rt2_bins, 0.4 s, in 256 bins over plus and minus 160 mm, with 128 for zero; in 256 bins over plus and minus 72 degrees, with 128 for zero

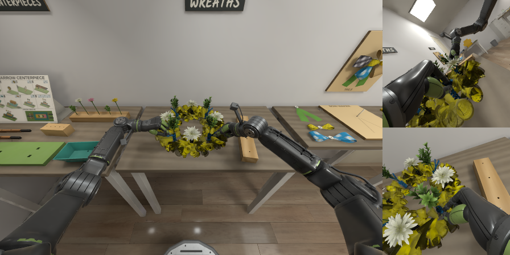R 575 -125 88, 12 71 -69, 87 -41 -27, 0, tips 14 40 124, 17 52 125, 6 45 65, -10 41 58, -22 41 52. L 578 115 88, 12 -71 -70, 1 70 -71, 0, tips 16 -36 124, 17 -50 125, 6 -44 68, -10 -41 61, -21 -40 55. Base. Camera 107 -1 543, 75 0 -66, 0 -100 0

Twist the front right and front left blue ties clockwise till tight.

0 127 128 128 122 181 73 255 128 128 128 128 128 128 128 128 128 128 128 128 128 128 128 128 128 128 128 128 128 254 128 128 128 128 128 128 128 128 128 128 128 128 128 128 128 128 128 128
